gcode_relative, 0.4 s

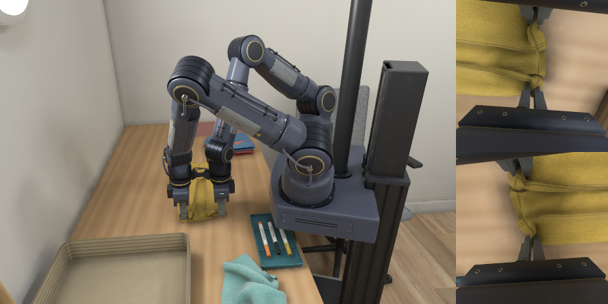R 330 112 796, 0 0 -100, 35 -94 0, 5. L 445 161 796, 0 -1 -100, -35 94 -1, 7. Base. Camera 46 1000 1473, 25 -86 -44, -96 -27 -2

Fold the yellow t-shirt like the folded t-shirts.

T1 G91 G1 X1.2 Y-2.4 Z6.9 A0.0 B0.0 C0.0 S0.0
T2 G91 G1 X1.4 Y-1.6 Z7.7
